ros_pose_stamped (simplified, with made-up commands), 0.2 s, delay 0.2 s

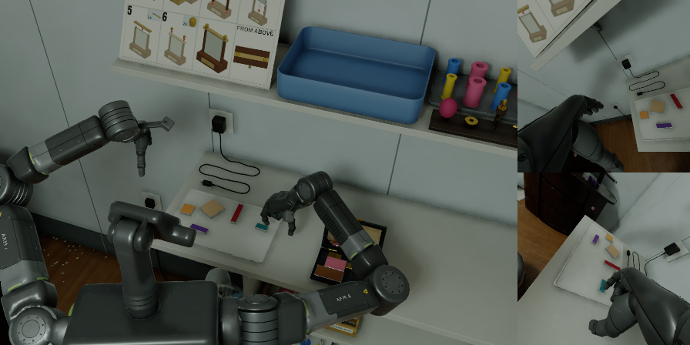R 480 -296 62, -1 -5 -100, 56 83 -5, 42, tips 15 8 125, 15 85 125, 6 43 74, -10 40 66, -21 39 59. L 503 48 323, 0 0 -100, -100 0 0, 96, tips 15 12 123, 21 -106 124, 4 -106 125, -13 -107 122, -28 -104 102. Camera -554 -212 1255, 73 -2 -69, -3 -100 -1
right_pose: {position: {x: 0.4798, y: -0.2957, z: 0.0621}, orientation: {x: -0.293, y: -0.956, z: 0.024, w: 0.000}}
right_gripper: {position: 0.0416}
right_thumb: {thumb_x: 0.0151, thumb_y: 0.0078, thumb_z: 0.1246}
right_index: {index_x: 0.0149, index_y: 0.0855, index_z: 0.1254}
right_middle: {middle_x: 0.0064, middle_y: 0.0434, middle_z: 0.0740}
right_ring: {ring_x: -0.0097, ring_y: 0.0404, ring_z: 0.0658}
right_little: {little_x: -0.0211, little_y: 0.0387, little_z: 0.0591}
left_pose: {position: {x: 0.5028, y: 0.0484, z: 0.3232}, orientation: {x: 0.708, y: -0.707, z: -0.001, w: 0.000}}
left_gripper: {position: 0.0960}
left_thumb: {thumb_x: 0.0151, thumb_y: 0.0120, thumb_z: 0.1231}
left_index: {index_x: 0.0211, index_y: -0.1057, index_z: 0.1242}
left_middle: {middle_x: 0.0040, middle_y: -0.1062, middle_z: 0.1253}
left_ring: {ring_x: -0.0125, ring_y: -0.1069, ring_z: 0.1216}
left_little: {little_x: -0.0281, little_y: -0.1044, little_z: 0.1022}

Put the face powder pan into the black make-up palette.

right_pose: {position: {x: 0.5403, y: -0.2012, z: 0.0604}, orientation: {x: -0.351, y: -0.936, z: 0.011, w: -0.004}}
right_gripper: {position: 0.0419}
right_thumb: {thumb_x: 0.0146, thumb_y: 0.0081, thumb_z: 0.1246}
right_index: {index_x: 0.0149, index_y: 0.0854, index_z: 0.1254}
right_middle: {middle_x: 0.0064, middle_y: 0.0434, middle_z: 0.0741}
right_ring: {ring_x: -0.0098, ring_y: 0.0400, ring_z: 0.0660}
right_little: {little_x: -0.0208, little_y: 0.0388, little_z: 0.0592}
left_pose: {position: {x: 0.5030, y: 0.0484, z: 0.3227}, orientation: {x: 0.708, y: -0.707, z: -0.001, w: 0.000}}
